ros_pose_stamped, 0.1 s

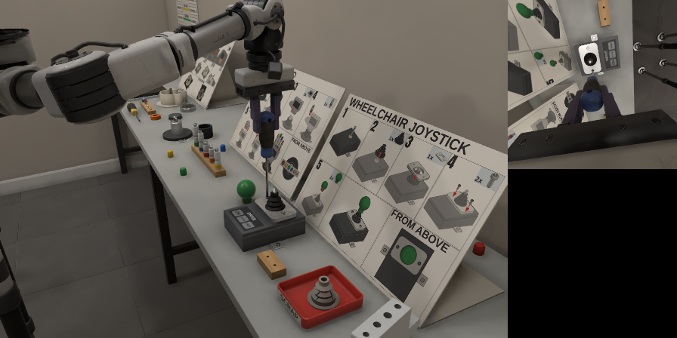R 667 -292 233, 0 0 -100, -99 16 0, 31. Base. Camera 172 -988 541, 50 75 -43, 82 -57 -4
pose: {position: {x: 0.6674, y: -0.2917, z: 0.2333}, orientation: {x: -0.649, y: 0.761, z: 0.000, w: 0.002}}
gripper: {position: 0.0311}
base: {forward: 0.0000, left: 0.0000, turn_left: 0.000}

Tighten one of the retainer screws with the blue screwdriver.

pose: {position: {x: 0.6664, y: -0.2918, z: 0.2313}, orientation: {x: -0.441, y: 0.897, z: 0.000, w: 0.002}}
gripper: {position: 0.0224}
base: {forward: 0.0001, left: 0.0000, turn_left: 0.000}
